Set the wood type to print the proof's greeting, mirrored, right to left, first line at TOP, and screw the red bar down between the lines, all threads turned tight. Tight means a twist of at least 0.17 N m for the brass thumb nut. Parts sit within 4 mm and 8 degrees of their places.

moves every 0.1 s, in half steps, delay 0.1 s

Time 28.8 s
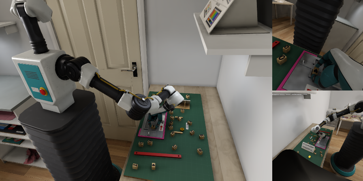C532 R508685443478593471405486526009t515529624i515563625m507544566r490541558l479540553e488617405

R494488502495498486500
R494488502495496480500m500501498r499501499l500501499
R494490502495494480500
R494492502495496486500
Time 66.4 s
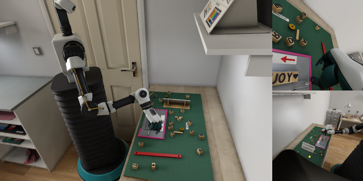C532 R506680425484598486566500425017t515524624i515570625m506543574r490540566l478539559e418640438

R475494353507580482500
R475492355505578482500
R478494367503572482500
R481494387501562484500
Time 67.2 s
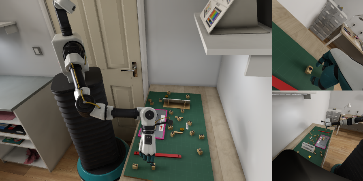C532 R500679379499600501486501401017t515524624i515570625m506543574r490540566l478539559e423620420

hold
hold
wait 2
R498494504
hold
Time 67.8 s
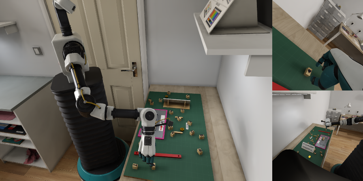C532 R500679378500600500485500401017t515524624i515570625m506543574r490540566l478539559e423620420

hold
hold
R500502502
R504508500
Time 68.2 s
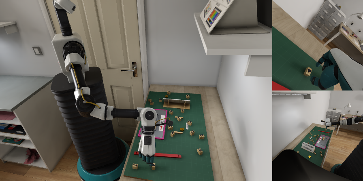C532 R500679378500600500485500401017t515524624i515570625m506543574r490540566l478539559e423620420

R506516500
R508520500
R508518502
R506516502
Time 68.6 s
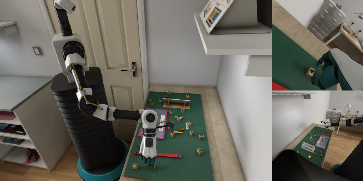C532 R501683377500600500485500401017t515524624i515570625m506543574r490540566l478539559e425623423

R502518502
R498522502
R498514502
R498504502
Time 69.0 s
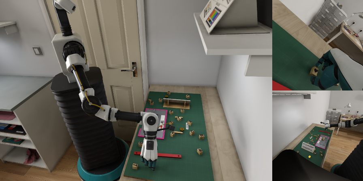C532 R502687377500600500485500401017t515524624i515570625m506543574r490540566l478539559e428626427

hold
hold
Rt500505500i500495500
hold
Ri500495500
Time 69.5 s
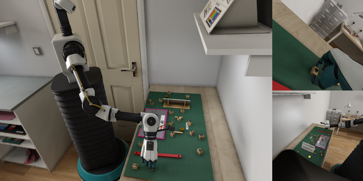C532 R502688377500600500485500401014t515526624i515568626m506543574r490540566l478539559e428627427

hold
Rt500504499i500495499
Rt500508498i501491497m500500497r500500497l501500498
Rt501511497i502488496
Rm501500497r500500497l501500497
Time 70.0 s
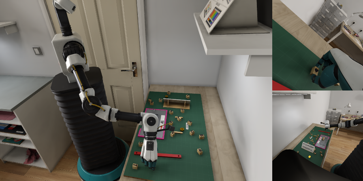C532 R502688377500600500485500401010t515529624i515564625m506543573r490540565l479539559e428627427

Rt501511497i501490497m500500497r500500497
Rm500500497l501500498
Rm500500497r500500497l500500498
hold
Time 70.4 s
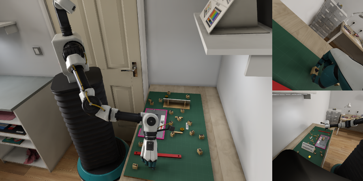C532 R502688377500600500485500401009t515529624i515563625m506543569r490540561l479539556e428627427

Rm500500497r500501497l500500498
hold
R498490502m500500497r500501498l500501498
R498476502
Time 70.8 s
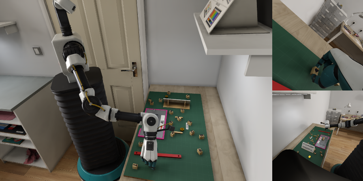C532 R502688377500600500485500401009t515529624i515563625m506543565r490541558l479540553e428627427

R498462504m500501498r499501498
R498452508500498500500
R501456524500488500500m500501499r500501499l500501499
R505468550500476500500
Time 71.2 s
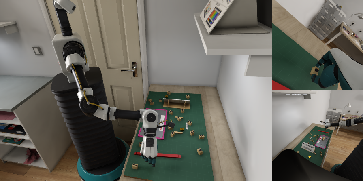C532 R502681378500600500485500401009t515529624i515563625m506544563r490542556l478541552e426624424

R507484584500458500500r500502499l500501499
R511492616500442500500
R515496641502428500500
R518496655502420500500
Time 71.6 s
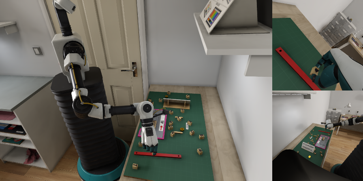C532 R504678395500600499516499401010t515529624i515563625m506545563r490543556l478542551e419621419

R518498659500418502500
R520498659500418500500
R522498661502418500500
R520496659502418500500
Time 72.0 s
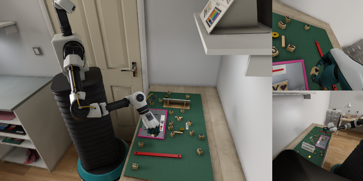C532 R507678424500600499564500423010t515529624i515563625m506545563r490543556l478542551e412629423

R519496651500422500500
R516498633500430500500
R512498603500446500500
R508498572500462500500
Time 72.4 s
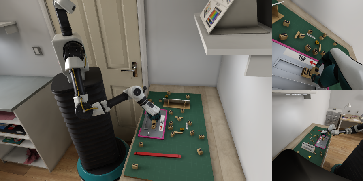C532 R510678452500600499593500463010t515529624i515563625m506545563r490543556l478542551e410642438

R505498542502478500500
R501498518502490500500
hold
hold
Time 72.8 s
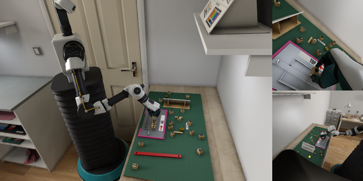C532 R511678459500600500597500476010t515529624i515563625m506545563r490543556l478542551e410646444

hold
hold
R500512502500498500500
R502524500498496500500
R500532500
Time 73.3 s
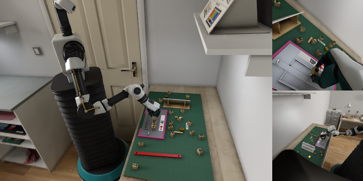C532 R511679459500600500597500476010t515529624i515563625m506545563r490543556l478542551e410646444

R500526500
R498518502
R500510502
R504502500
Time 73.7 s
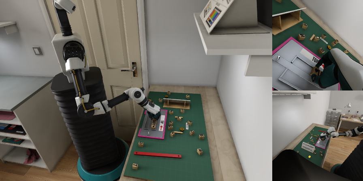C532 R511684459500600500597500478010t515529624i515563625m506545563r490543556l478542551e409647446

R506500498
R504502498
R502504500
R500502500
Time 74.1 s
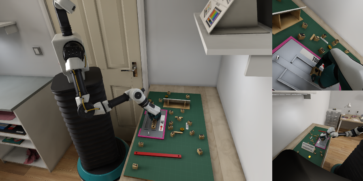C532 R511685458500600500597500478010t515529624i515563625m506545563r490543556l478542551e409647447

hold
R500498498
R500498500
hold
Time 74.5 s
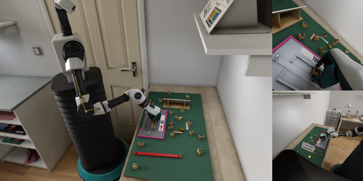C532 R511686458500600500597500478010t516529624i515563625m506545563r490543556l478542551e409647446

hold
Rt500506499i501495499
Rt501500500i500499500
Rt500498500i500502500
Rt500496500i500504500
